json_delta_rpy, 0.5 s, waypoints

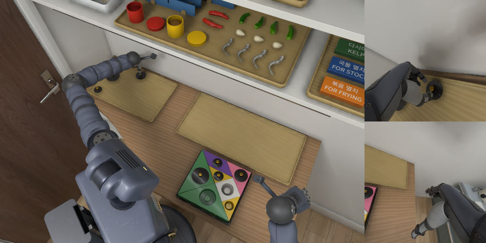R 491 -260 1077, 0 0 -100, 100 0 0, 96, tips 15 -12 123, 21 106 124, 4 106 125, -13 107 122, -28 104 102. L 426 719 878, 0 0 -100, -34 -94 0, 15, tips 15 -26 124, 15 -68 125, 7 -44 74, -10 -40 66, -21 -39 59. Base. Camera 91 -295 2043, 26 44 -86, 84 -55 -3

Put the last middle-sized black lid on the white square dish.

{"right": {"position": {"x": 0.2, "y": 0.1, "z": 0.0}, "thumb": {"thumb_x": 0.0, "thumb_y": 0.1, "thumb_z": 0.0}}, "left": {"position": {"x": 1.0, "y": -0.6, "z": -26.6}, "rotation": {"roll": 0.1, "pitch": 0.0, "yaw": -0.1}, "grip": 0.15, "thumb": {"thumb_x": 0.1, "thumb_y": 0.7, "thumb_z": 0.0}, "index": {"index_x": -0.2, "index_y": 0.3, "index_z": 0.0}, "middle": {"middle_x": -0.1, "middle_y": -0.1, "middle_z": 0.2}, "ring": {"ring_x": -0.1, "ring_y": -0.2, "ring_z": -0.8}, "little": {"little_x": -0.5, "little_y": -0.5, "little_z": -0.5}}, "base": {"forward": 0.1, "left": 0.0, "turn_left": 0.0}}
